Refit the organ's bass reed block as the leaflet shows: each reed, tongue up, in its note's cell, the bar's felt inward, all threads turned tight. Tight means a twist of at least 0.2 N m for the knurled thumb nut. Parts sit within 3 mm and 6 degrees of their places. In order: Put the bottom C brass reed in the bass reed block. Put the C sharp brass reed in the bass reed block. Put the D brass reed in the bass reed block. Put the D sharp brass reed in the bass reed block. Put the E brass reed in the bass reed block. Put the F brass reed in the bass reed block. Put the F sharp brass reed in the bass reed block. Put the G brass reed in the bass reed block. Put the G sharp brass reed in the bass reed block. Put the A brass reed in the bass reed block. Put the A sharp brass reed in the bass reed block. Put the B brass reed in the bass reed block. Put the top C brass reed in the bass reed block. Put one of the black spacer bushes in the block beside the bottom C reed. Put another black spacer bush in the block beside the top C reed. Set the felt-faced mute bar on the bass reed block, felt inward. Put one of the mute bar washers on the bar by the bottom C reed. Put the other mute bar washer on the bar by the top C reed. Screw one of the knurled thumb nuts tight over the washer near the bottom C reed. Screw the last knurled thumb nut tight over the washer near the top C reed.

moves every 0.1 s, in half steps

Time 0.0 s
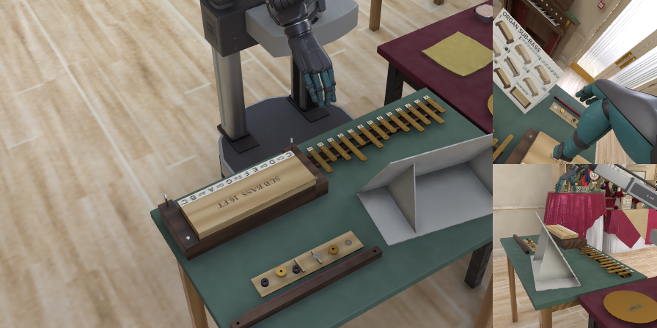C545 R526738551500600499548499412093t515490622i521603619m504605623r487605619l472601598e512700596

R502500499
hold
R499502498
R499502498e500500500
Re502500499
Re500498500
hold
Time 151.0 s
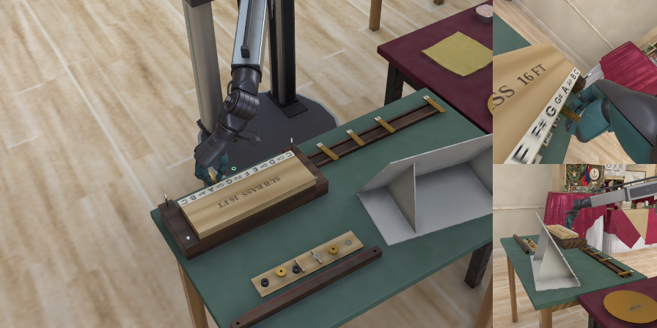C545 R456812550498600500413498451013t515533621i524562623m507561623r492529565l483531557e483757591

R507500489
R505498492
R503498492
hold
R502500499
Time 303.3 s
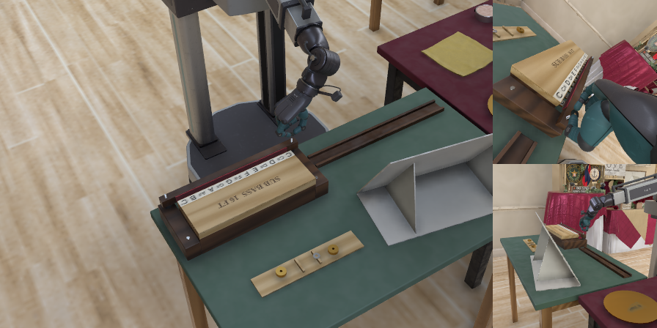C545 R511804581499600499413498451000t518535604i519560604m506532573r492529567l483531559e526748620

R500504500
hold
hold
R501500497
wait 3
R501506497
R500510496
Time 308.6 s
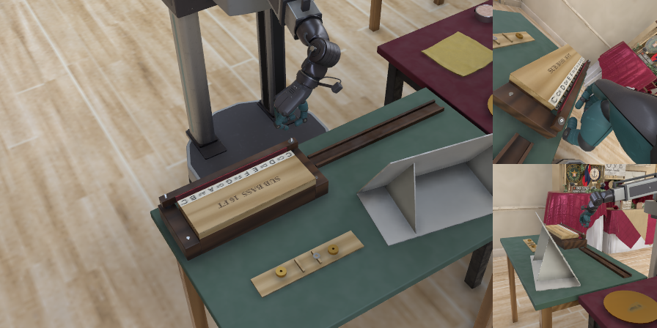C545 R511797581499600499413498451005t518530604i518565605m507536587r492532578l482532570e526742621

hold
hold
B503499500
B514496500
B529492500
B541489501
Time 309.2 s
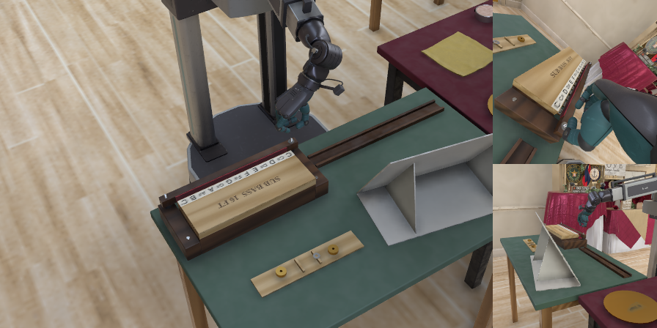C545 R512796577499600499413498451005t518530604i518565605m507536587r492532578l482532570e527743614

B549487501
B551486501
B548487501
B540489500
B528493500
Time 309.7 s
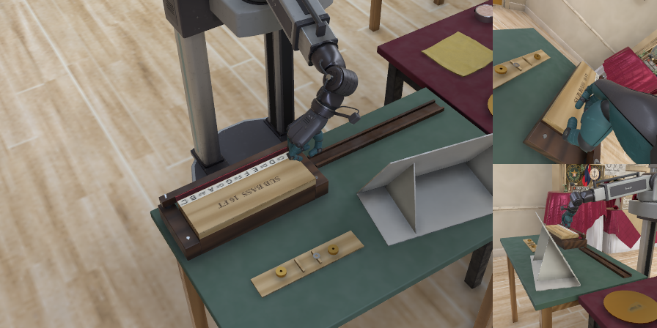C545 R519797548499600500413498451005t518530604i518565605m507536587r492532578l482532570e533742589

B514497500
hold
hold
hold
hold
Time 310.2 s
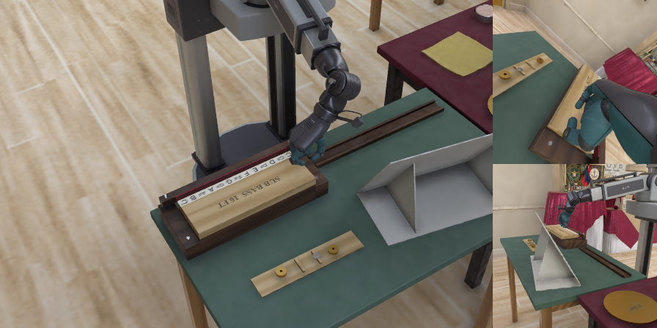C545 R520797545499600499413498451005t518530604i518565605m507536587r492532578l482532570e535742585

R501506480
R501510463500498500500
R501514440500494500500
R500520421500490500500
R501524406500488500500
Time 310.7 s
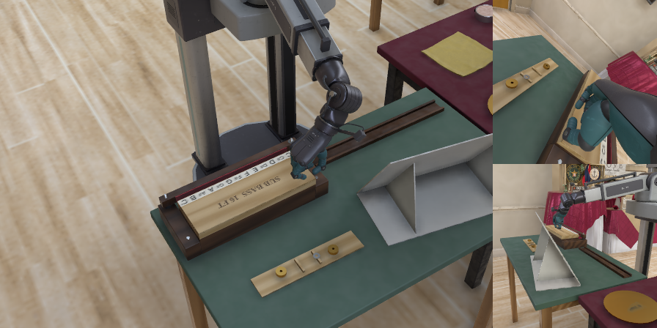C545 R520799536499600499414498448005t518530604i518565605m507536587r492532578l482532570e535745574

R502526399500486500500
R503530396498486501500
R503536396497486499500
R502540403497486499500
R503542411498486501500
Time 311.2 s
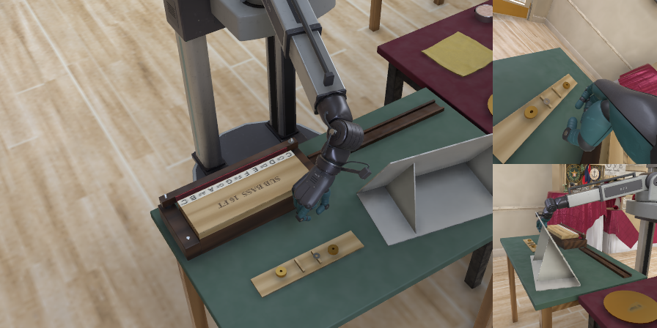C545 R521809506499600500422499437005t518530604i518565605m507536587r492532578l482532570e534754550

R503542430498490501500
R500542451499492498500
R500540472
R499534487
R500526496
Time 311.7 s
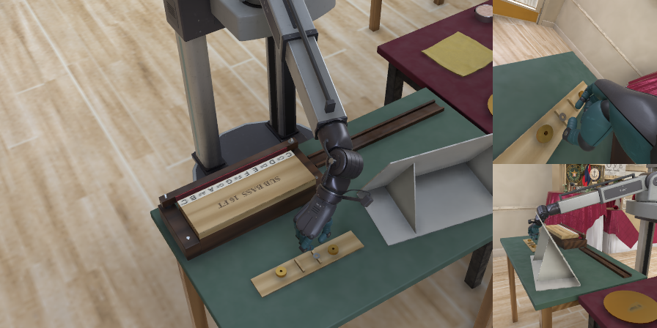C545 R521819494499600500426499432005t518530604i518565605m507536587r492532578l482532570e534763539

R500520500
R500512500
hold
hold
hold
R502500499
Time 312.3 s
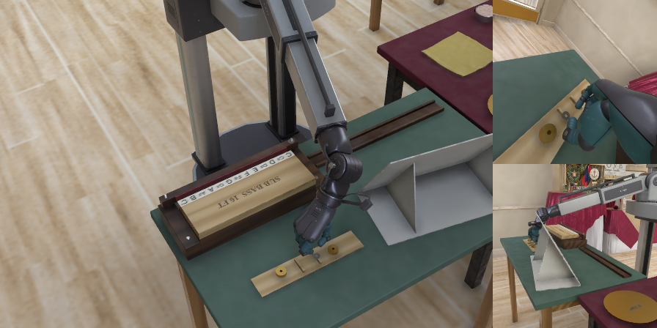C545 R521822494499600499426499432005t518530604i518565605m507536587r492532578l482532570e534766539

hold
hold
hold
R502510495
R505518492
R506520493
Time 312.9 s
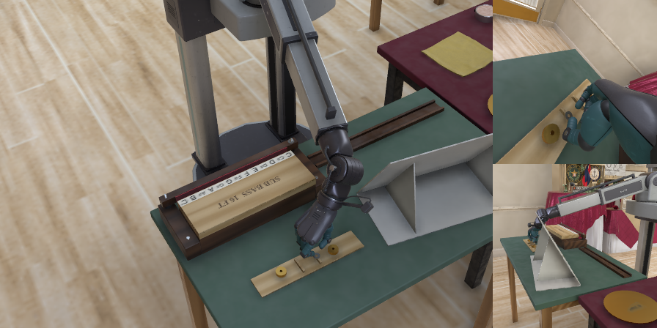C545 R522824493499600499426499432005t518530604i518565605m507536587r492532578l482532570e534767538

R503516497
R502514499
R500512500
R500512500
R499510498
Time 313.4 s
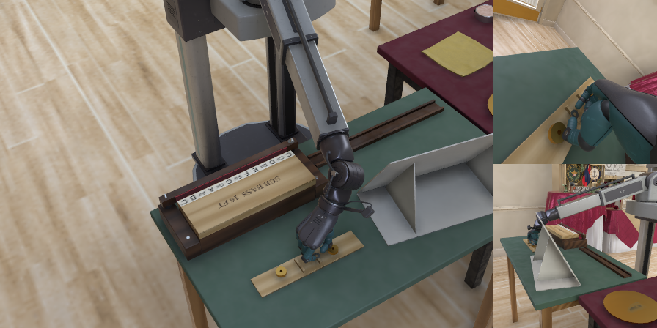C545 R522827493499600499426499432005t518530604i518565605m507536587r492532578l482532570e535771538

hold
R500502500
hold
hold
Rt500501500i500498500
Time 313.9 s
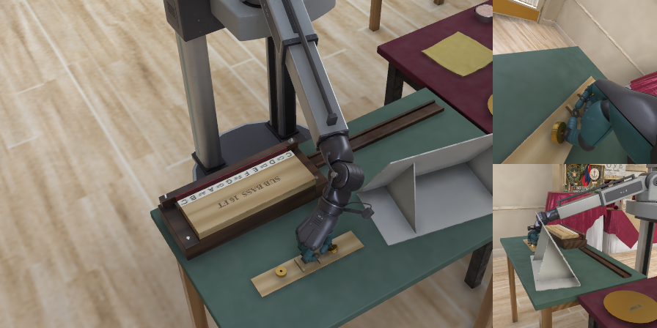C545 R522829493499600499426499432005t518530604i518565605m507536587r492532578l482532570e535771538

Rt500505500i501495499
hold
Ri501495499
Rt500498500i500499500
Rt500500498i500498498m500500499r500499498l501500499
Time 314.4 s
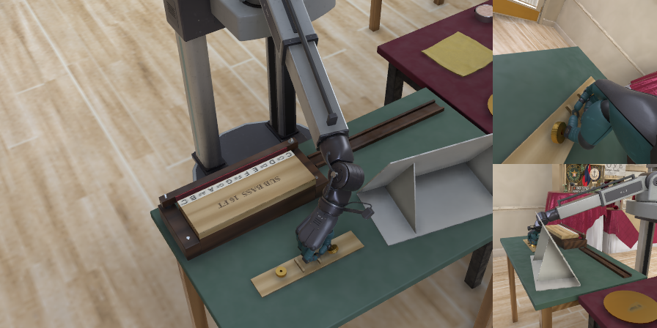C545 R522828493499600499426499432000t518534605i519561604m507536587r492532578l482532570e535771538

Rt500502498i500497498m500498496r500499496l501499496
Rl502499496
Rt500503499i500497499m500498496r500499496l502499496
Rt500503499i500496499m500498496r500499496l501499496
R499502498i501496499m500498496r500499496l501499496
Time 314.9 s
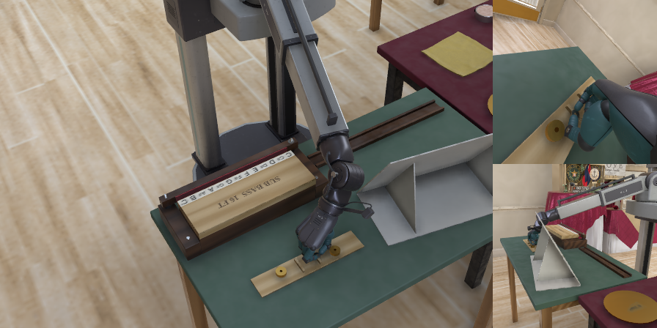C545 R522828493499600499426499432000t518535604i519560604m507534582r492530574l483531565e535771538

R499500498m500499496r500499496l501500497
R499494498i501496498m500499496r500499496l501500498
R500484500
R500470500t500503498i501495497m500500497r500499496l500500498
R500460500
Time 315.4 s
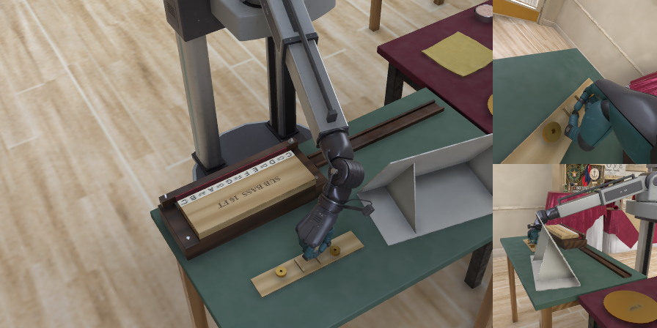C545 R522825493499600499426499432000t518535604i519559604m507532576r492529569l484530560e535768538

R496462501m500500497r500500497l500501499
R488466502
R474470510
R458468518500502500500r499501498
R439466525500504500500
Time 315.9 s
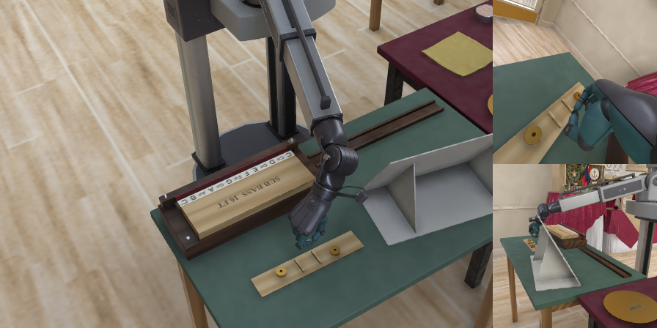C545 R517815495499600499426499433000t519536604i519559604m507532573r492529567l483531559e530760541

R421464530501506502500
R411466536501506502500
R407468537500508500500
R405470538500508500500
R407472537501508502500
